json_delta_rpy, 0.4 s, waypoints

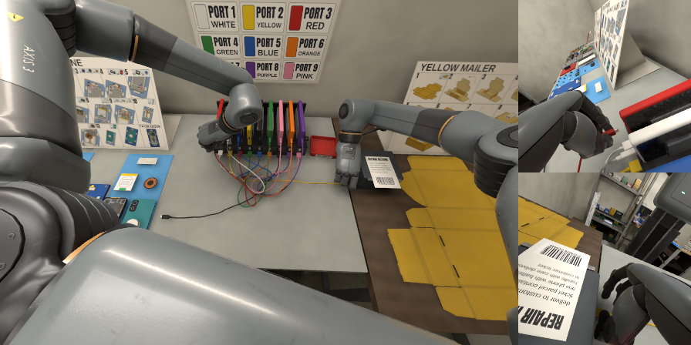R 511 -155 22, -4 -19 -98, -100 -2 4, 8, tips 17 29 107, 25 64 109, 6 44 75, -13 40 66. L 468 287 90, 16 8 -98, 40 -92 -1, 0, tips 16 -39 123, 24 -56 125, 6 -50 123, -14 -43 56. Base. Head 18 58. Camera 116 22 577, 51 17 -84, 31 -95 0

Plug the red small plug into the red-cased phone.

{"right": {"position": {"x": 0.1, "y": 0.0, "z": 0.0}, "thumb": {"thumb_x": 0.0, "thumb_y": 0.2, "thumb_z": 0.0}, "index": {"index_x": 0.4, "index_y": 0.0, "index_z": 0.0}, "middle": {"middle_x": 0.0, "middle_y": 0.0, "middle_z": -0.1}, "ring": {"ring_x": -0.2, "ring_y": 0.1, "ring_z": -0.7}}, "left": {"position": {"x": 12.1, "y": 3.7, "z": -0.4}, "rotation": {"roll": -0.5, "pitch": -0.4, "yaw": 0.1}, "thumb": {"thumb_x": 4.0, "thumb_y": -23.0, "thumb_z": -10.0}, "index": {"index_x": -1.0, "index_y": 15.0, "index_z": -6.0}, "middle": {"middle_x": 0.0, "middle_y": 8.8, "middle_z": -4.9}, "ring": {"ring_x": 0.0, "ring_y": 0.0, "ring_z": -0.1}}, "head": {"pan": 0.1, "tilt": 0.0}}
